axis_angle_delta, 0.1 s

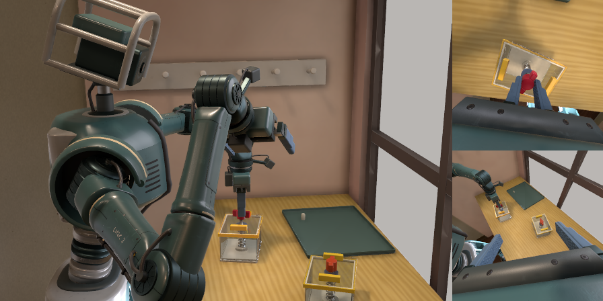R 356 -194 428, 38 70 -61, 91 -40 11, 110. L 341 257 128, 0 0 -100, -1 -100 0, 25. Base. Camera 270 -1183 684, 2 97 -25, 100 -3 -2

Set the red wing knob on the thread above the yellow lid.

right position: 0.0 0.0 0.0
left position: 0.0 0.0 -0.3; rotation: 0.00 0.00 1.00 5.8; gripper: 1.9
base: 0.0 0.0 0.0
